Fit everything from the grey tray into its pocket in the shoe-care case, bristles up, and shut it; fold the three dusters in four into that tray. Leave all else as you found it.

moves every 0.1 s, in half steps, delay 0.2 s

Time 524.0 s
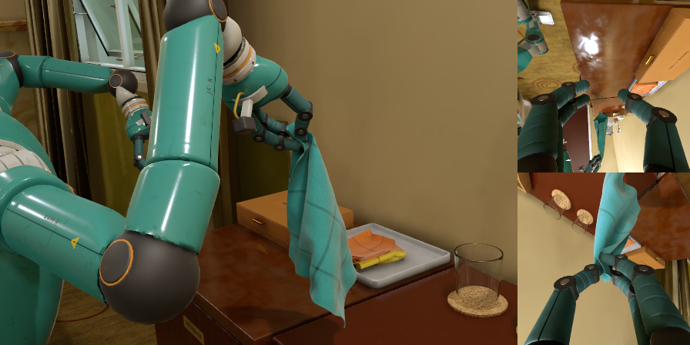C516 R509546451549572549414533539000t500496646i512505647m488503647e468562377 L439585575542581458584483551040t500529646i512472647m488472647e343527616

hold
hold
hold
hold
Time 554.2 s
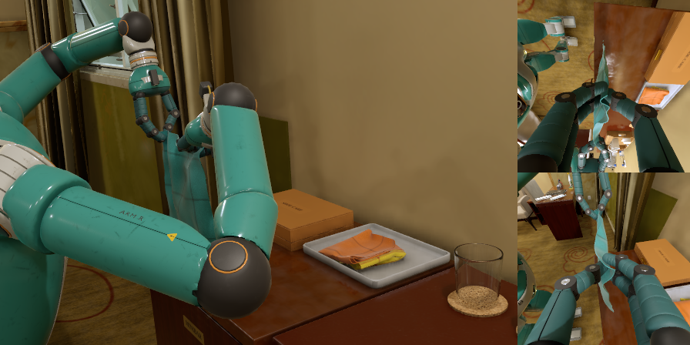C516 R465562518465543583592501539000t500498645i512506647m488503648e485577405 L441563561516596477585498552000t500508646i512498646m488496648e372524613

R474504550501492501500 L471504548508500506500
R475504549501494501500 L471504548508500506500
R474506548503494500500 L469504549508500506500e463496502
R474506548503492500500 L468502548508500506500
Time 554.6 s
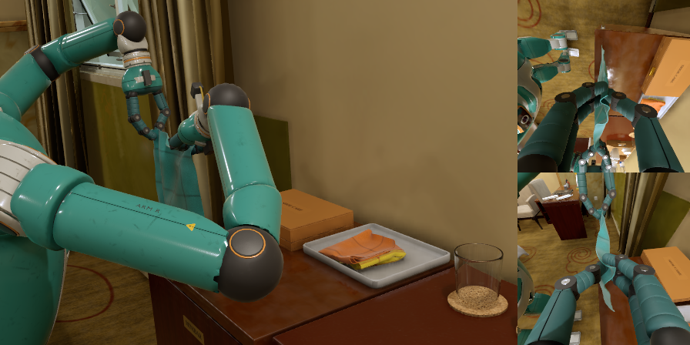C516 R459563528459542581590500545000t500498645i512506647m488504648e489578417 L434563571512598483585499552000t500508646i512498646m488496648e364524615

R474504548500492500500 L469502546508500506500
R477502548500494500500 L472502546507500504500
R478504543501494501500 L475504543506500506500
R482504531 L480502531504500504500
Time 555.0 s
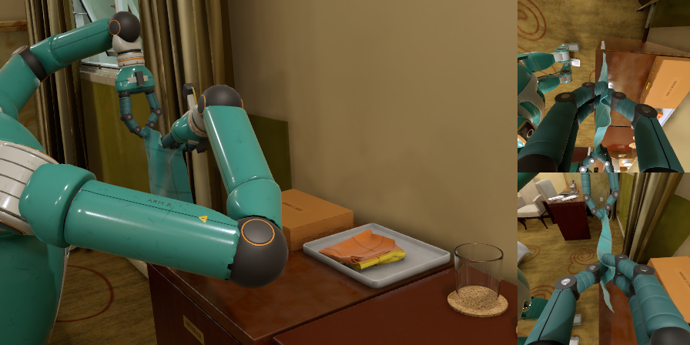C516 R453564539455542579587500550000t500498645i512506647m488504648e491580429 L428564581508599488585499552000t500508646i512498646m488496648e357524616

R490502518501498499500 L488500520504500501500
R497500508501498499500
L499500501501500501500
R500500500
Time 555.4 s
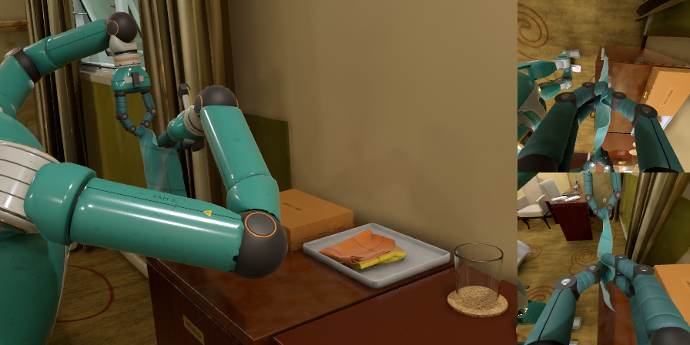C516 R450565545453541578585500552000t500498645i512505647m488504648e491580437 L424564587506599491585499552000t500508646i512498646m488496648e352525616

hold
hold
R499504499 L499502499
R499510496 L499506499
R497518494501500501500 L496510496
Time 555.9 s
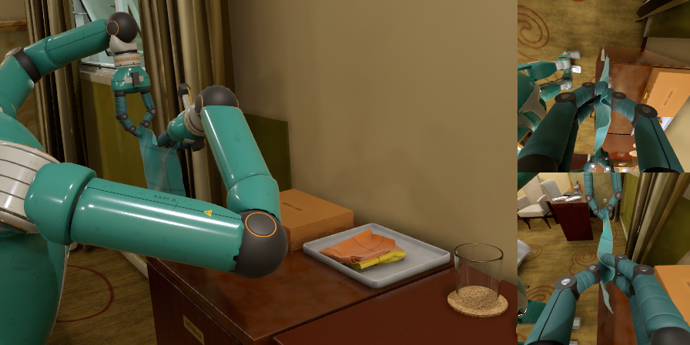C516 R450565545452541578585500552000t500498645i512505647m488504648e491580437 L424564587505599491585500552000t500508646i512498646m488496648e352525616

R494524491503500503500 L494512494
R493528490503500503500 L493516493
R494528491504500501500 L492518494
R497528494 L493518496
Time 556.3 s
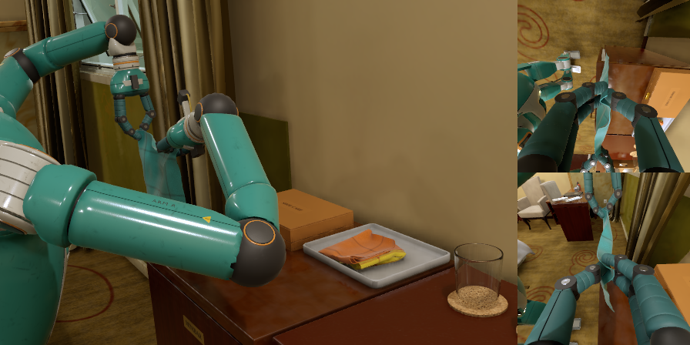C516 R450568544452540578585500552000t500498645i512505647m488504648e490583435 L423566586506599491585500552000t500508646i512498646m488496648e351525616

R499526496 L497518497
R501524499 L503520500
R504522501 L506520503
R508518506 L508520506
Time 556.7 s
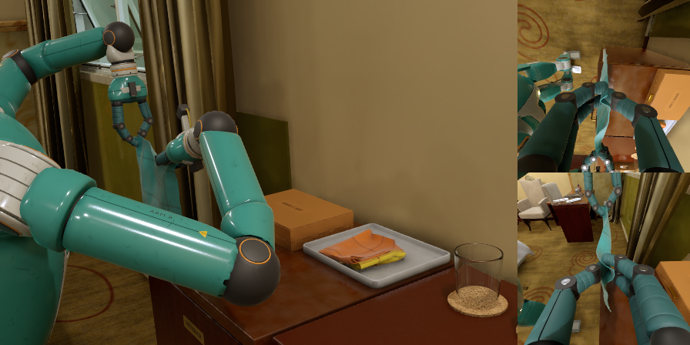C516 R449574542452538579585500552000t500498645i512505647m488504648e488588431 L422570585506599491585500552000t500508646i512498646m488496648e350526616

R514516509 L514518509
R521516513 L520516512
R525514515 L524514513
R527514516 L527514516
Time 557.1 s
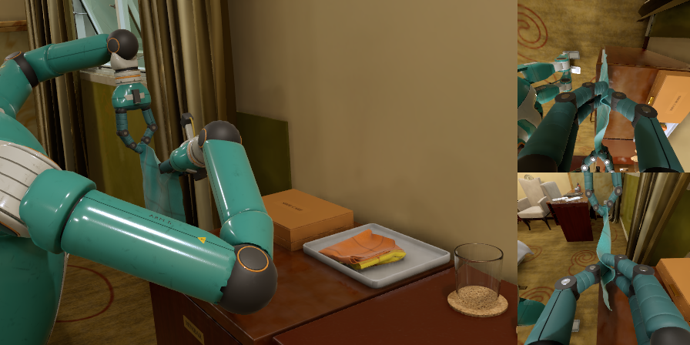C516 R450578543452538579585500552000t500498645i512505647m488504648e487590431 L424574587505599491585500552000t500508646i512498646m488496648e351528617

R527514516500502500500 L528514517e521498499
R528514517 L528514517e521498499
R528514517 L528514517
R527520516501500499500 L527520516
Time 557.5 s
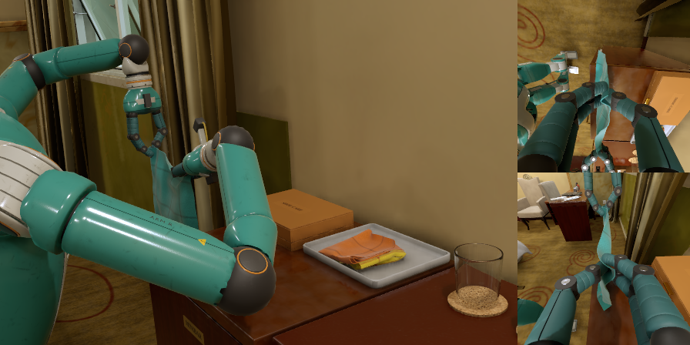C516 R456582546452538579585500552000t500498645i512505647m488504648e486592433 L429577590505599491585500552000t500508646i512498646m488496648e355529617

R527526516 L527524516501498496500
R527528516503500497500 L527528516
R527528516503500494500 L525530517503500497500
R527530516 L525532517504500496500
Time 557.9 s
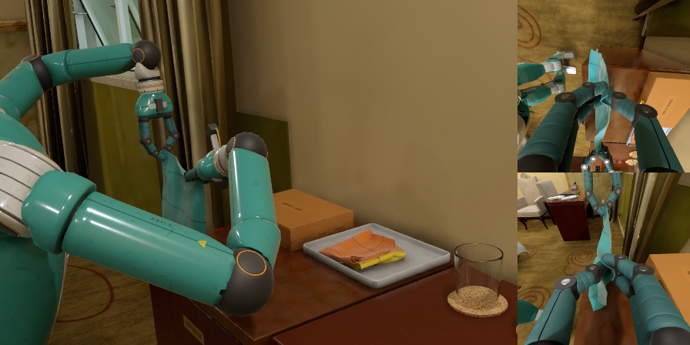C516 R462586550452538579585499552000t500498645i512505647m488504648e485593435 L435581593506599491585499552000t500508646i512498646m488496648e359530617

R527532516501500496500 L525532515503500494500
R527532516503500494500 L525532515503500494500
R527532516504502493500 L525532515503500494500
R525532515503502494500 L524532516504500493500
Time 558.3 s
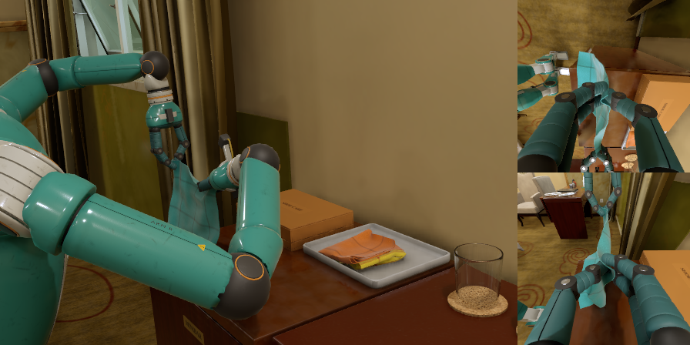C516 R468593554453538580585496552000t500498645i512505647m488504648e484596438 L441588597509599493585496553000t500508646i512498646m488496648e363533618

R525532515503500494500 L524532516504500493500
R525532515503500494500 L525534515503500494500
R525534515503502494500 L525534515503500494500
R525534515503502494500 L524532516504500493500
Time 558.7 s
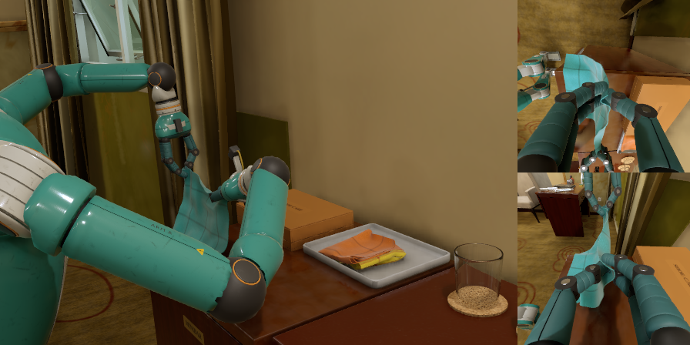C516 R472598556455538581585492552000t500498645i512505647m488504648e482598440 L446594600513599496585491552000t500508646i512498646m488496648e365536618

R525532515504500493500 L522532515504500493500
R524530516 L524530513503500494500
R522526515503500494500 L522526515504500496500e513508499
R515518510 L515518510503500497500e507502499
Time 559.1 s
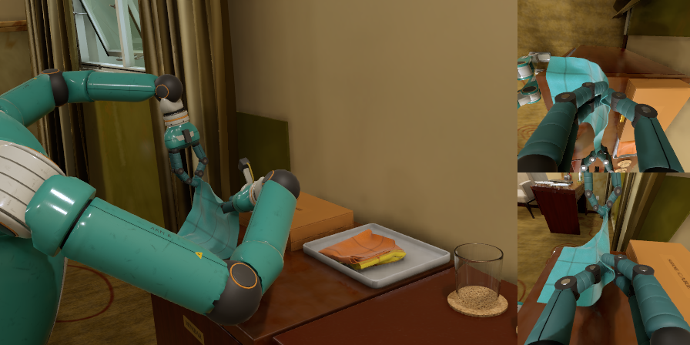C516 R479607560456537582585486551000t500498645i512505647m488504648e480601443 L452602604518598498584486552000t500508646i512498646m488496648e368540618

R511512506 L510512504
L504506501501500499500
L501502501
hold
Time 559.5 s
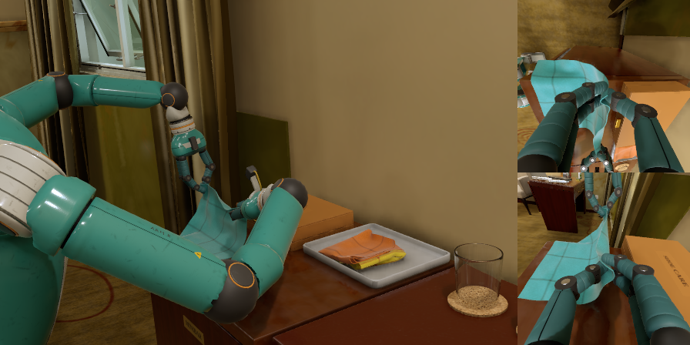C516 R482611562457537582584483551000t500498645i512505647m488504648e479602446 L455606606520598500584483552000t500508646i512498646m488496648e370541618

hold
hold
hold
hold
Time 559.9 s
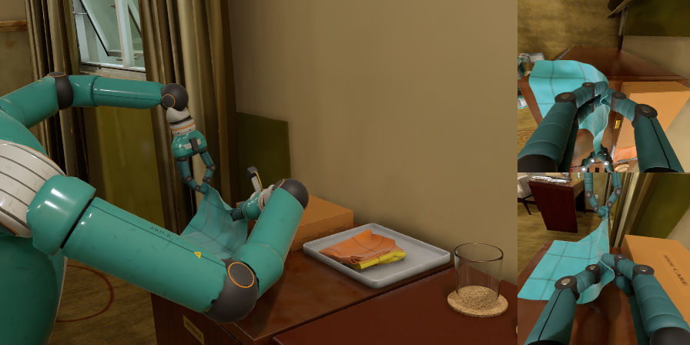C516 R482611563457537582584483551000t500498645i512505647m488504648e479602446 L455607606520598500584483551000t500508646i512498646m488496648e370541618

hold
R496500499501500499500 L494500497
R490500496 L489502494500500497500
R482502493503500497500 L476504490501500496500
R475502491504500496500 L466504485501500496500
R469502488503500494500 L461506482503500494500
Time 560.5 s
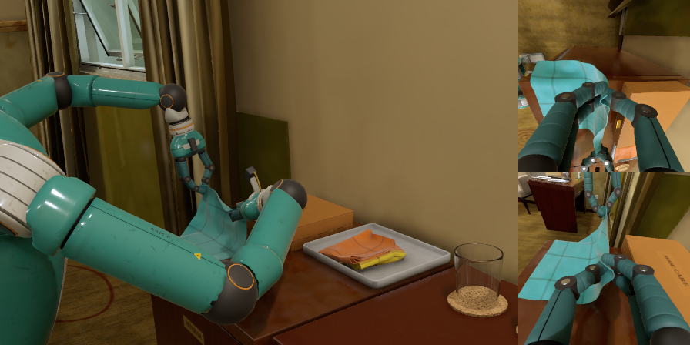C516 R481611562457537583584482551000t500498645i512505647m488504648e479602446 L454607605521598500584482551000t500508646i512498646m488496648e369541618

R468504487503500494500 L459508481503500494500
R465508487503500494500 L459512481503500494500
R463514485504500496500 L461514482504500493500
R465514484504500496500 L461518482504500493500
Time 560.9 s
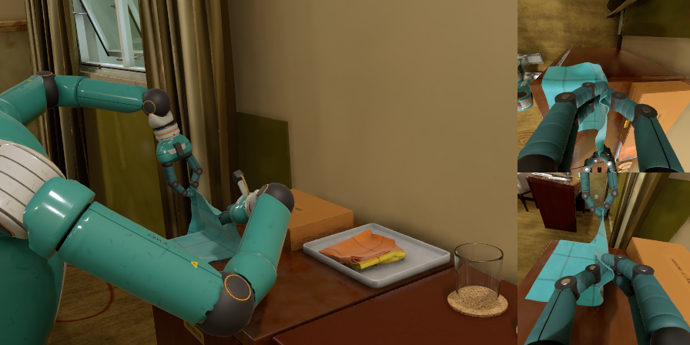C516 R476611560459537583583478551000t500498645i512505647m488504648e478605441 L448608602524597502583478551000t500507646i512498646m488496647e361540619

R465516484503500494500 L461522482504500493500
R466516485503498494500 L464522482506500492500
R469520485503498494500 L465524484504500490500
R469522485503500494500e489512477 L466528482503500492500
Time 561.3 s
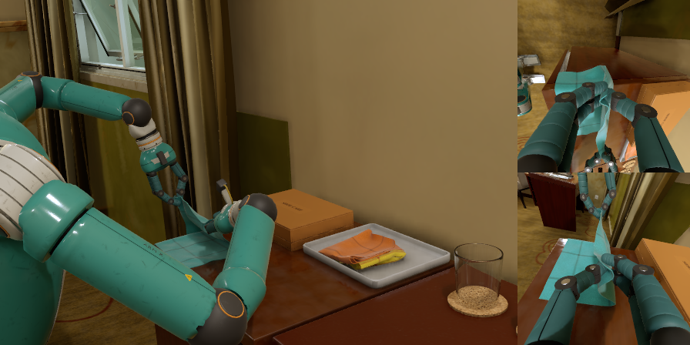C516 R469614557460536585583474550000t500498645i512505647m488504648e475608436 L439611599529596505582472550000t500507646i512498646m488496647e352540619

R469522485504500496500 L468530484504500493500
R473520487504500496500 L471530484504500493500
R478520488501500496500 L475528485504500493500
R482520490501500496500 L479524487503500494500
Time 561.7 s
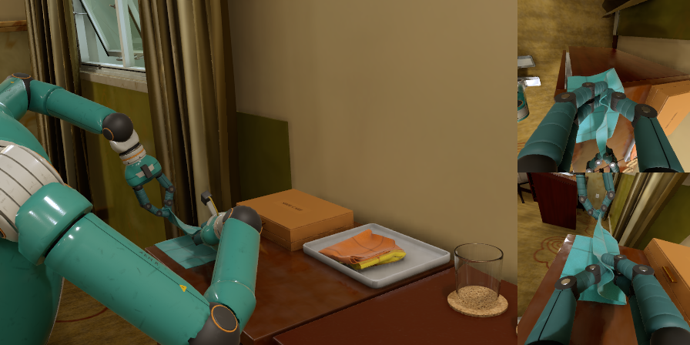C516 R461619553462535585581469549000t500498645i512505647m488504648e472611431 L431618595536593509579464549000t500507646i512498646m488496647e346541619

R485518490503500497500 L482522490501500496500
R487516493503500497500 L483522491503500497500
R489516494501500496500 L486520491503500497500
R492512494 L490514493
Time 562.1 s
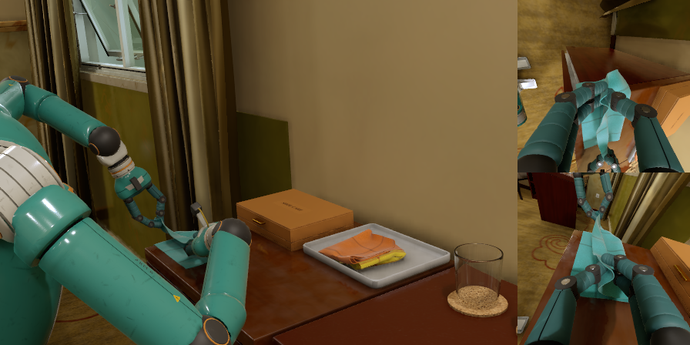C516 R457623551463535586580466549000t500498645i512505647m488504648e469614428 L427623592540591511578460548000t500507646i512498646m488496647e342542619

R494508497 L494510497
hold
hold
hold
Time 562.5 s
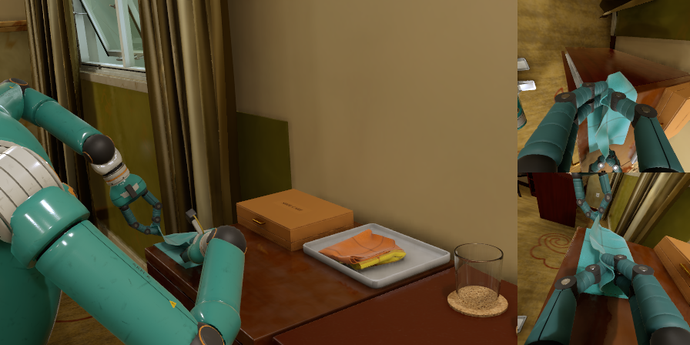C516 R455626550463535586580464548000t500498645i512504647m488504648e467615426 L424626590541590513577458548000t500507646i512498646m488496647e342544619

hold
hold
hold
hold
